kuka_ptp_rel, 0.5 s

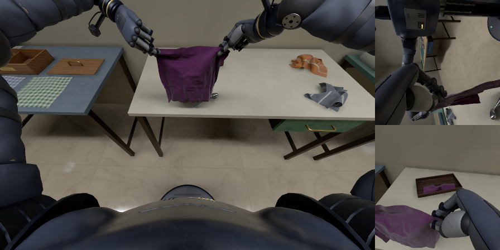R joints 114 52 -99 111 78 -53 89, 576 -119 1170, 10 56 -82, 98 -18 0, 0, tips 16 40 125, 23 49 125, 6 48 126, -10 43 56, -22 42 51. L joints 111 29 -115 55 -9 97 23, 578 114 1171, 19 -72 -66, 97 25 0, 0, tips 13 -45 124, 25 -47 125, 7 -54 128, -10 -43 56, -22 -42 51. Torso joints 705. Base. Head 0 57. Camera 120 0 1402, 54 0 -84, 0 -100 0

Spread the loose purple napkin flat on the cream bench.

R: PTP_REL {A1 0.00, A2 -0.05, A3 0.00, A4 -0.02, A5 -0.01, A6 -0.01, A7 0.03}
